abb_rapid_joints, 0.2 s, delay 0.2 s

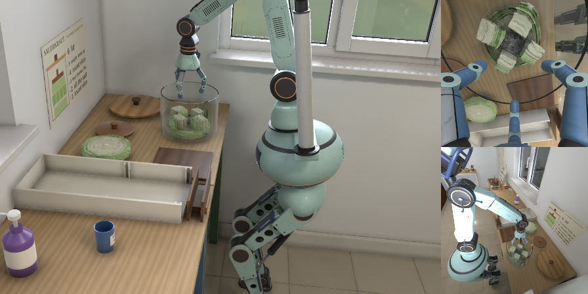R joints 9 0 122 2 49 -144, 349 -58 188, 0 0 -100, -69 72 0, 95, tips 0 -56 147, 48 27 147, -48 28 147. Torso joints 244. Base. Camera 80 1771 924, 6 -88 -47, -99 -10 5
MoveAbsJ [9.4,0.4,121.5,2.1,48.7,-144.3], vmax, fine, tool0;
g_MoveTo 95.0;
Set_thumb [0.0,-55.9,147.4];
Set_index [47.8,27.3,147.2];
Set_middle [-48.0,27.8,147.4];
Set_torso [244.0];
Set_base [0.0,0.0,0.0];

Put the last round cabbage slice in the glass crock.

MoveAbsJ [-2.4,10.0,107.4,-0.8,53.0,-125.9], vmax, fine, tool0;
g_MoveTo 142.1;
Set_thumb [0.0,-107.6,128.4];
Set_index [95.2,55.7,128.2];
Set_middle [-95.8,55.1,128.5];
